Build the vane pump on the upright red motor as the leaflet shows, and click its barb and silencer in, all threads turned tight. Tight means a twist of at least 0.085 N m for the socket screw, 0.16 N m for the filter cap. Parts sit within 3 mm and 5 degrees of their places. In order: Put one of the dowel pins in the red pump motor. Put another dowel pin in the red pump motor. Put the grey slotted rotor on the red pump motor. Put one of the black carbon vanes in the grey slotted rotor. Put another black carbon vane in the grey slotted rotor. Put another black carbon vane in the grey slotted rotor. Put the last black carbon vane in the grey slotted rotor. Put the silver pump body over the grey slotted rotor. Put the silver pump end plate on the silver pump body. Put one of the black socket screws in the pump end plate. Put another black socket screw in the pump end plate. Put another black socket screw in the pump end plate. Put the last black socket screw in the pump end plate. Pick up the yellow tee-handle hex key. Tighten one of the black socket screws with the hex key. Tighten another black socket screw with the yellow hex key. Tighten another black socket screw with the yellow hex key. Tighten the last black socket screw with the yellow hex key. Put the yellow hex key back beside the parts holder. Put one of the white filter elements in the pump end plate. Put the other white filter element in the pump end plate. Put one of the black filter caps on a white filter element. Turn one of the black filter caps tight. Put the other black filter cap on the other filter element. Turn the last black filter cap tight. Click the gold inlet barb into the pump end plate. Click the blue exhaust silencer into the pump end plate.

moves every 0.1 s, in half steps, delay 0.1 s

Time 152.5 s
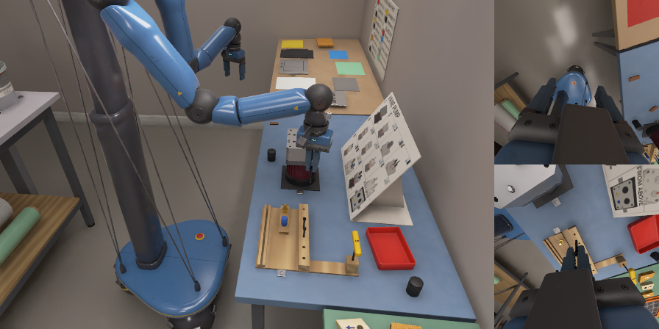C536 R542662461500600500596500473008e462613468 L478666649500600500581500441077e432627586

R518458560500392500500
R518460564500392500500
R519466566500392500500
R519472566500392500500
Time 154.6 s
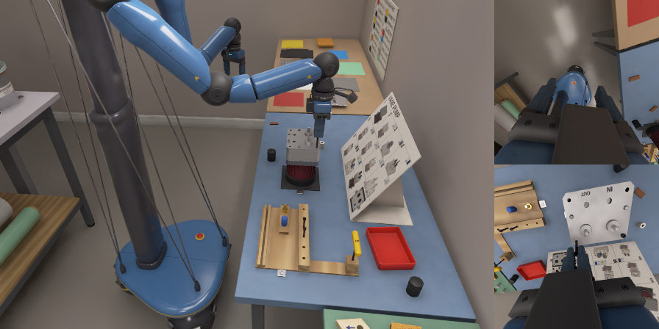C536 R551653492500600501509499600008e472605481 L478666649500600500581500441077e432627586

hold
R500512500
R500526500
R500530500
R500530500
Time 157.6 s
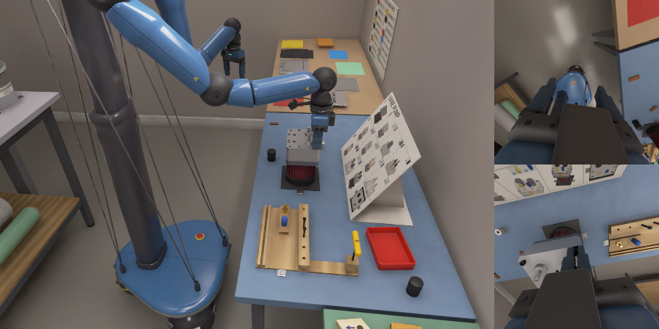C536 R550664492499600499475499403008e472606481 L478666649500600500581500441077e432627586

R502500502500616500500
R502500502500616500500
R502500500500616498500
R502500500500618498500
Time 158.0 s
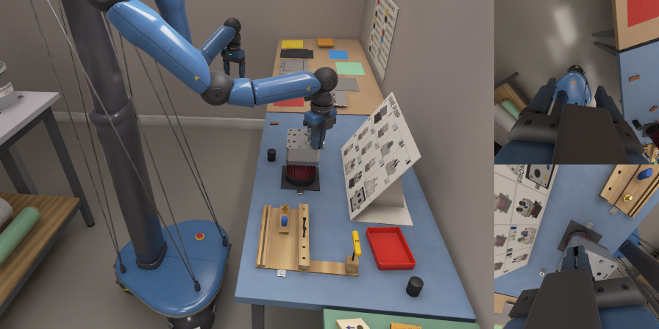C536 R550664492499600500409499459008e472605481 L478666649500600500581500441077e432627586

R502500500500618500500
R502500500500616500500
R502500500500616500500
R502500500500616500500
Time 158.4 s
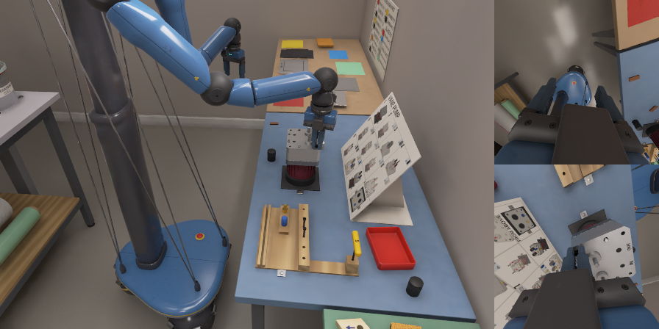C536 R551664492499600501411499546008e472605481 L478666649500600500581500441077e432627586

R500500500500608500500
R500500500500568500500
hold
hold
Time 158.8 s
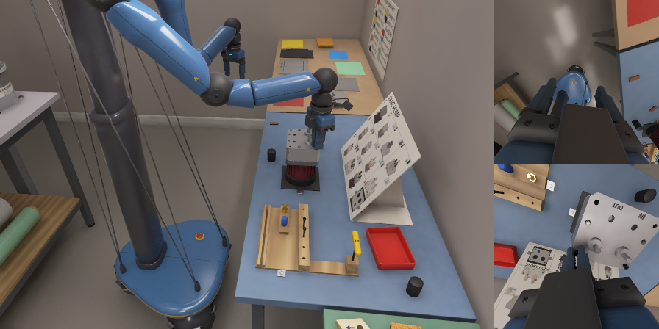C536 R551664492500600501465499594008e471606481 L478666649500600500581500441077e432627586

R500500500500500500500
hold
R500500500500500500510
R500500500500500500508
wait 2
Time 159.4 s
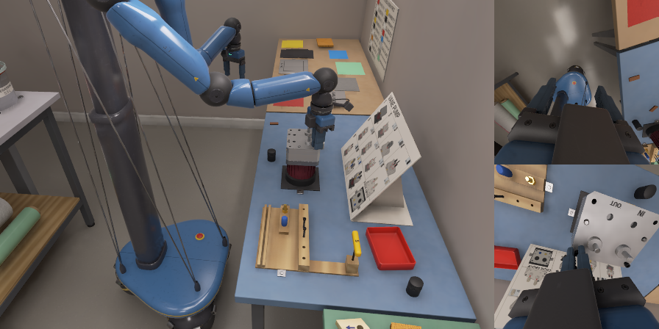C536 R551664492500600501466499594011e472606481 L478666649500600500581500441077e432627586

hold
hold
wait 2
R500484500
R498470498500496500508
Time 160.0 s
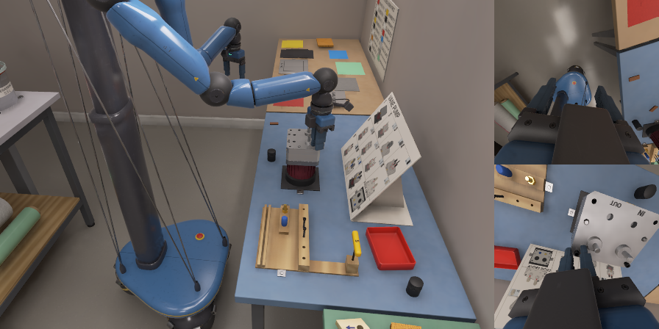C536 R551664492500600501466499594016e472606481 L478666649500600500581500441077e432627586

R493474487500480500500
R486486470500458500500
R480498449500432500500
R475510434500412500500
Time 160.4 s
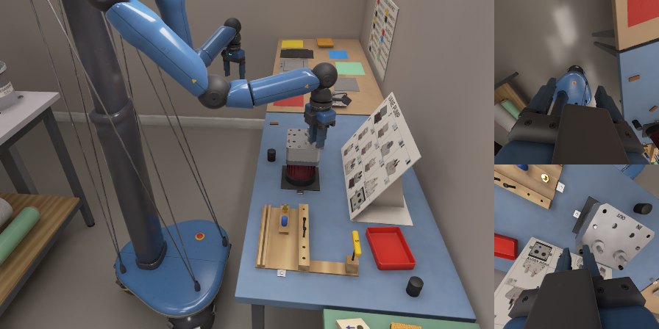C536 R549659487500600501445499583024e470607479 L478666649500600500581500441077e432627586

R473520424500402500500
R475524423500396500500
R477526425500396498500
R477530425500396498500
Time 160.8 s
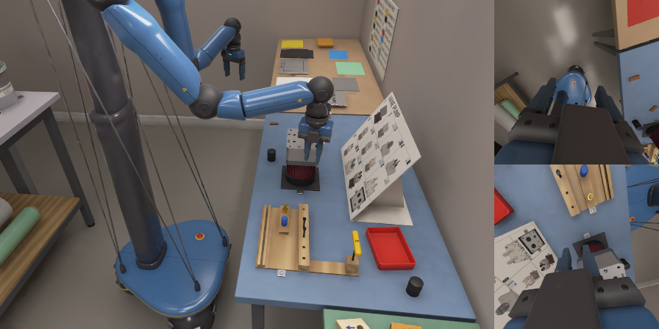C536 R543664470500600501403499522024e465611473 L478666649500600500581500441077e432627586

R480532427498396500500
R482534426498396500500
R484536428500396500500
R482538428500396500500
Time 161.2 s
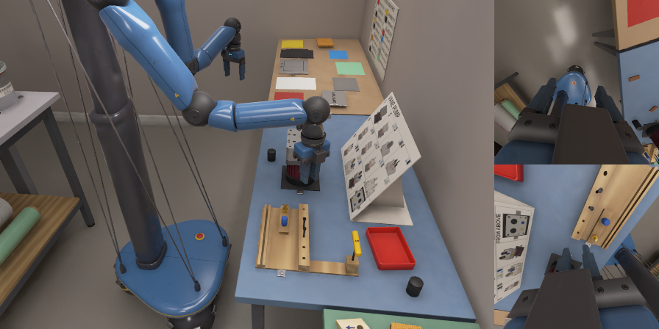C536 R539671454500600500416500446024e460614467 L478666649500600500581500441077e432627586

R484538430500398500500
R486538436500404500500
R491532453500424498500
R495522473500450498500
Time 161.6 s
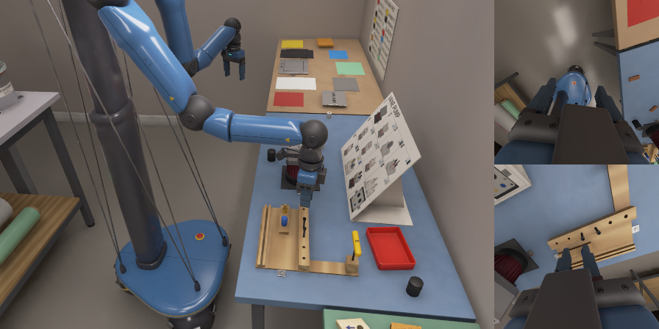C536 R535680439500600500474500403024e459614461 L478666649500600500581500441077e432627586

R498510488498474500500
R499504496
hold
hold
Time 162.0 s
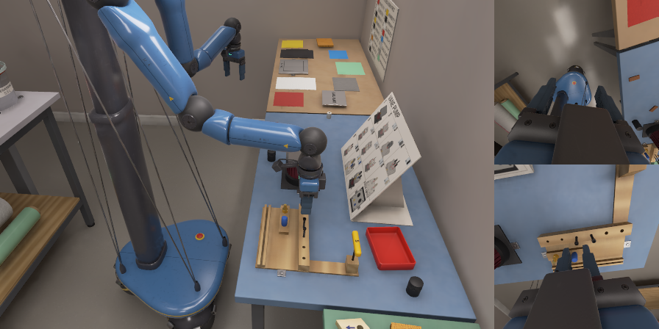C536 R535683437500600500491500400024e459614459 L478666649500600500581500441077e432627586

R500510500
R498522500
R500534500
R500542500
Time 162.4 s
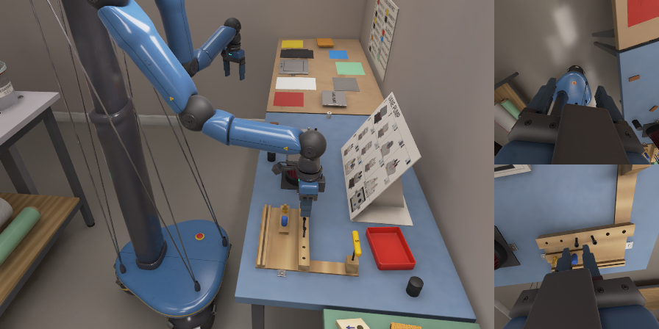C536 R535686437500600500491500400024e459613459 L478666649500600500581500441077e432627586

R500538500
R498528500
R500514498
hold
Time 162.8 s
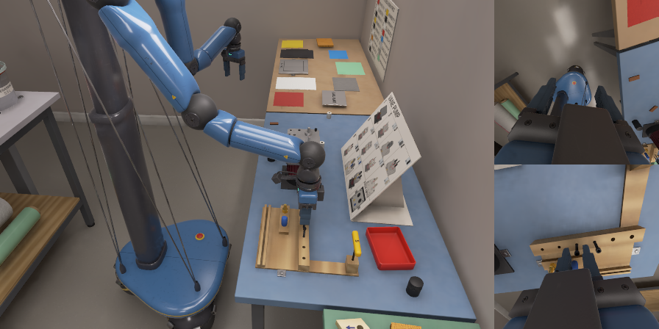C536 R535694437500600500491500400024e462612459 L478666649500600500581500441077e432627586

R500498500
R498498502502500500476
hold
hold
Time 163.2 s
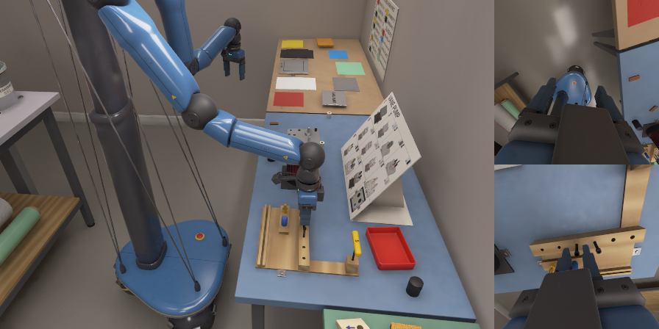C536 R535694437500600500491500400024e462612459 L478666649500600500581500441077e432627586

hold
hold
hold
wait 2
R500480500
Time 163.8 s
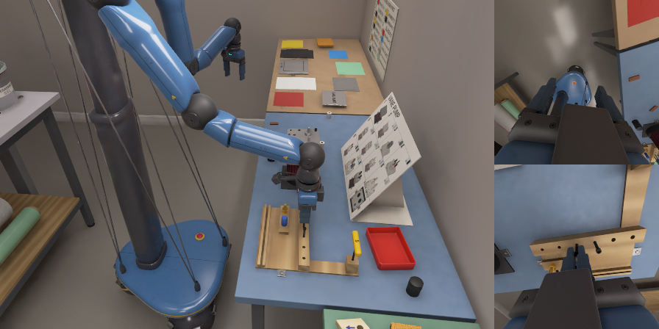C536 R535694437500600500491500400008e462612459 L478666649500600500581500441077e432627586

R500462500
R500456500500496500500
R499454504500488500500
R499450518500466500500
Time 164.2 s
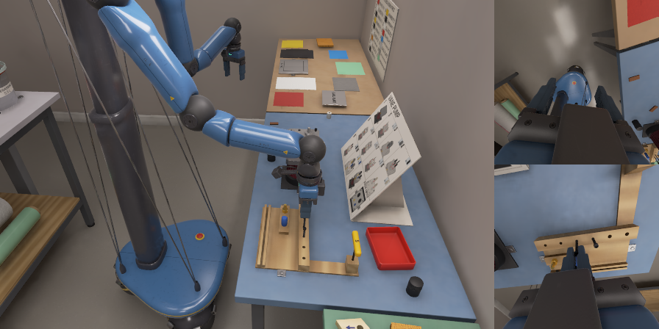C536 R535687437500600500492500400008e460613459 L478666649500600500581500441077e432627586

R501444535500442500500
R500434551500422500500
R500428563500408502500
R499428571500402502500
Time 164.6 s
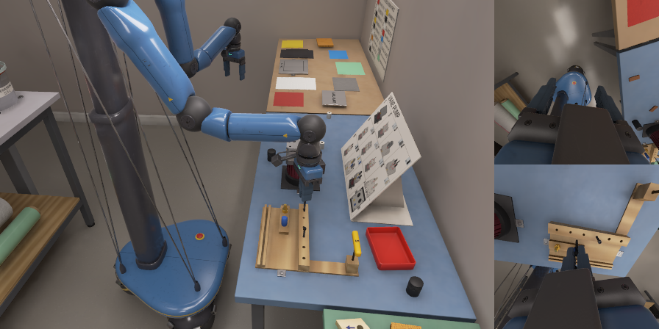C536 R535674444501600500533500406008e457615463 L478666649500600500581500441077e432627586

R498432576500400500500
R497436580500400500500
R498442584500400500500
R500448586500400498500
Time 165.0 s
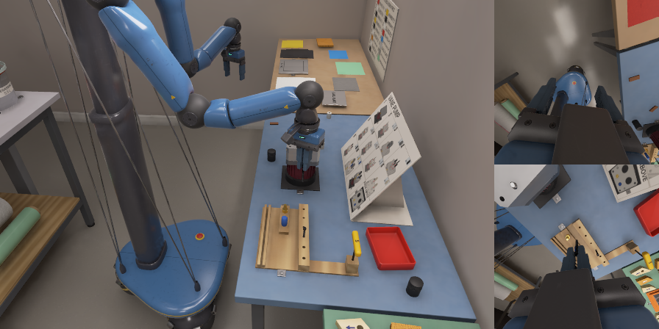C536 R535659461500600500589500455008e457616469 L478666649500600500581500441077e432627586

R499452590499400496500
R500458594499402494500
R500466596498402490500
R499474598498402490500
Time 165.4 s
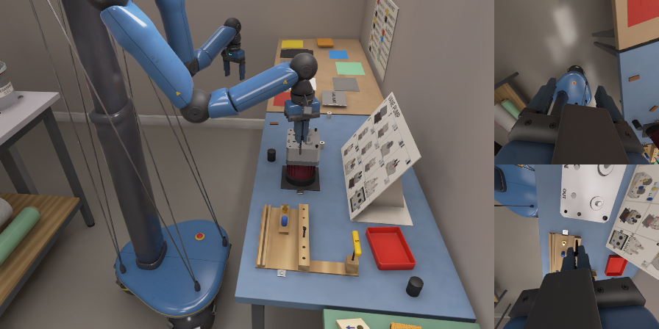C536 R535648481504600500595497530008e457616476 L478666649500600500581500441077e432627586

R495482601497400494500
R493492601496400501500
R493504599495404505500
R493514591496410509500
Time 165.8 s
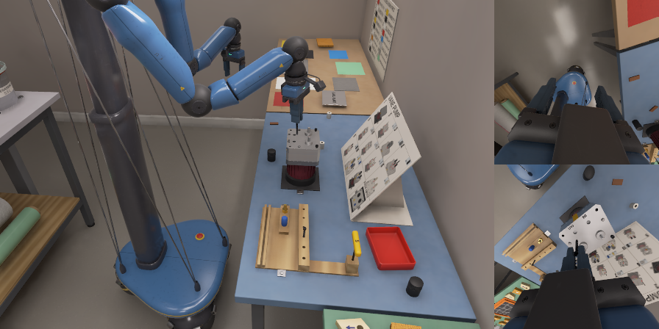C536 R534644503507600501547495588008e457615484 L478666649500600500581500441077e432627586

R492522577496420511500
R495520550497444507500
R498516523500468502500
R499510506502486500500
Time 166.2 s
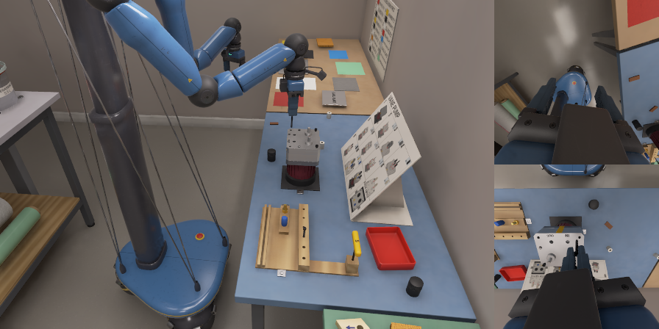C536 R532648520500600499491500600008e461612492 L478666649500600500581500441077e432627586

R498506500
R498502500
hold
hold
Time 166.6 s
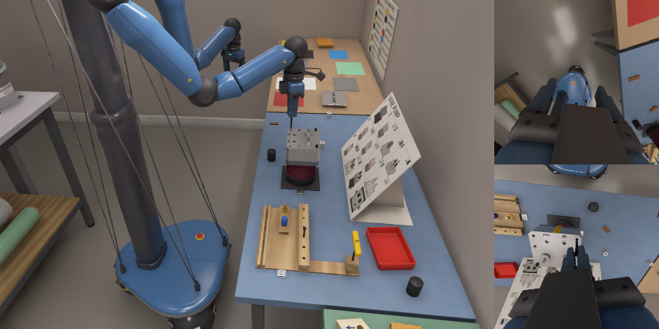C536 R532650521500600500484500599008e460612492 L478666649500600500581500441077e432627586

R502504502498500500500
R502506500
R500508500
R498510498
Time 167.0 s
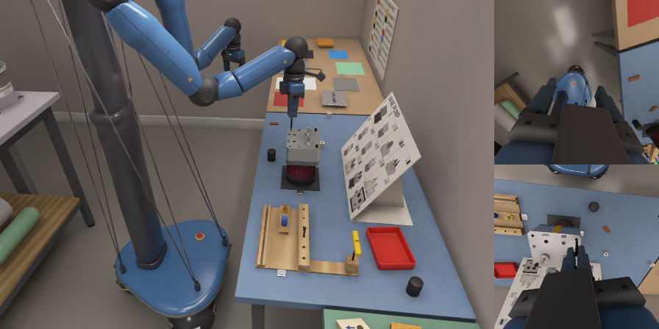C536 R532650521500600499484500599008e461612492 L478666649500600500581500441077e432627586

R498510498
R500508500
R500506500
hold
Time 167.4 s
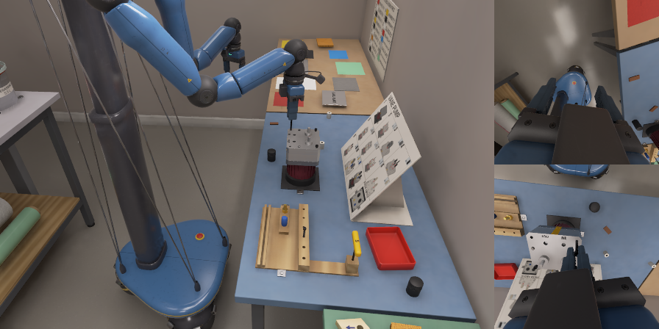C536 R532653521500600500484500599008e460612492 L478666649500600500581500441077e432627586

hold
R500498500
R500500500
R500512500
R500524500
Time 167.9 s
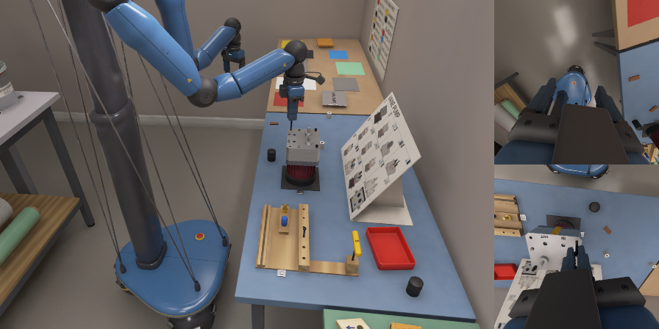C536 R532653521500600500484500599008e460612492 L478666649500600500581500441077e432627586

R500528500
R500530500
R500530500
R498528500
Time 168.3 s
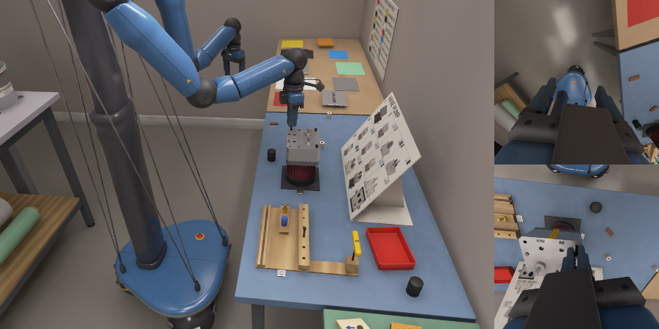C536 R532660521500600499484500599008e459613492 L478666649500600500581500441077e432627586

R498520500
R500512500
R500504500
R500500500
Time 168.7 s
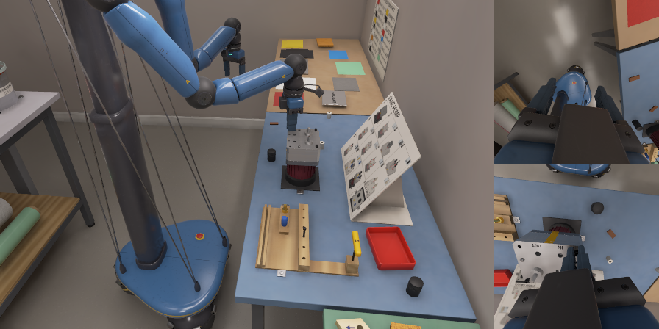C536 R532664521500600499484500599008e459613492 L478666649500600500581500441077e432627586

hold
hold
R500500500500550500500
R500500500500600500500
R500500500500616500500
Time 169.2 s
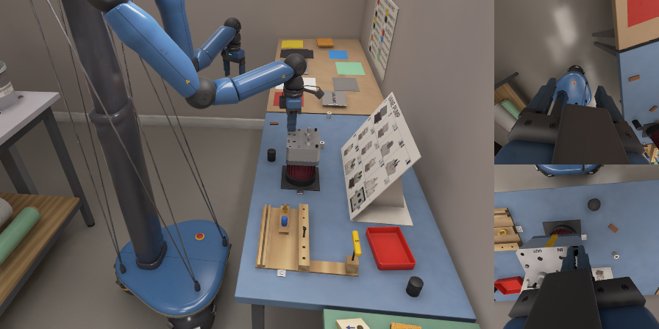C536 R532664521500600500511500599008e459613492 L478666649500600500581500441077e432627586

R500500500500616500500
R500500500500616500500
R498500500500616500500
R498500500500616500500
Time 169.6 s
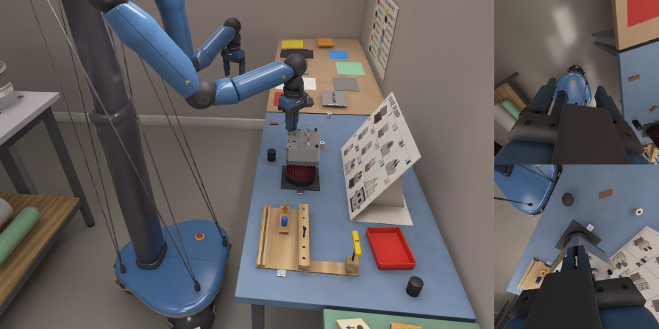C536 R532664521499600500584500554008e459613491 L478666649500600500581500441077e432627586

R498500502500616500500
R500500502500616500500
R500500502500618500500
R500500502500618500500
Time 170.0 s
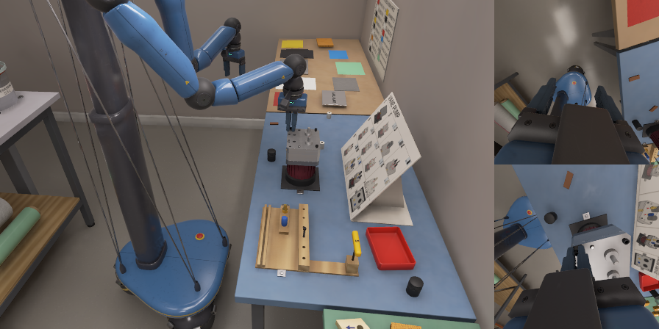C536 R532664521500600500595500467008e458613491 L478666649500600500581500441077e432627586

R500500502500616500500
R500500502500616500500
R500500502500616500500
R500500502500618500500
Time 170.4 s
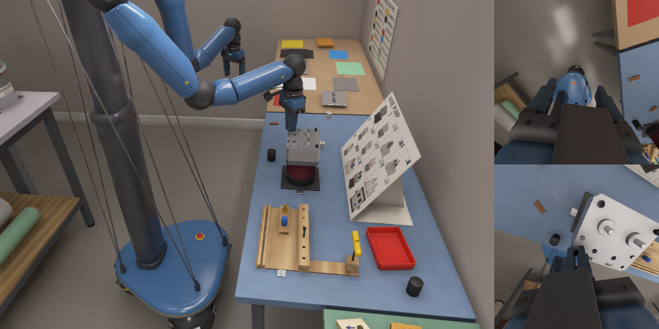C536 R532664521500600500533500406008e458614491 L478666649500600500581500441077e432627586

R502500502500616500500
R502500502500616500500
R502500502500616500500
R502500502500618498500
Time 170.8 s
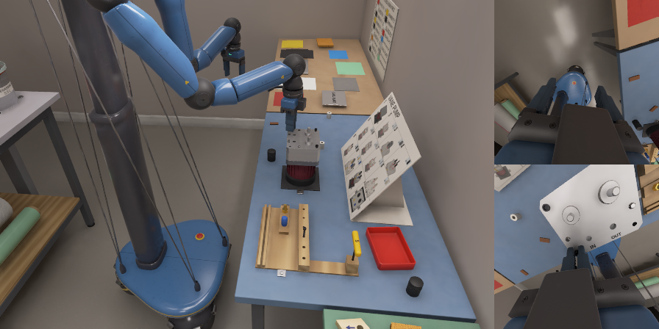C536 R532664521500600500447500415008e458613491 L477666649500600500581500441077e432627586

R502500502500618498500
R502500502500616500500
R502500502500616500500
R502500500500616498500
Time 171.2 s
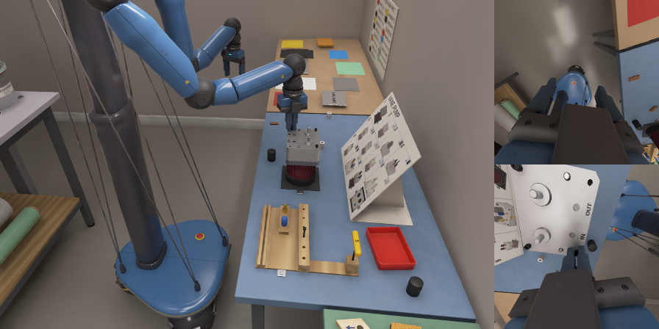C536 R532664521500600500401500489008e458613492 L478666649500600500581500441077e432627586

R502500500500616498500
R502500500500616500500
R502500500500610500500
R502500500500568498500
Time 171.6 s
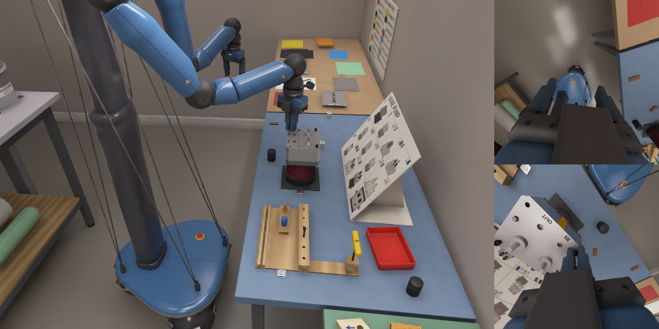C536 R532664521500600499428500570008e458613492 L478666649500600500581500441077e432627586

R502500500500522498500
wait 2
R500500500500500500510
R500500500500500500508
hold
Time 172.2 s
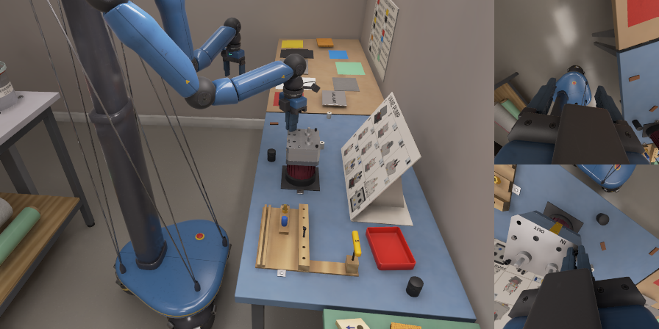C536 R532664521500600499444501583008e458613492 L478666649500600500581500441077e432627586

hold
hold
hold
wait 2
R500486500
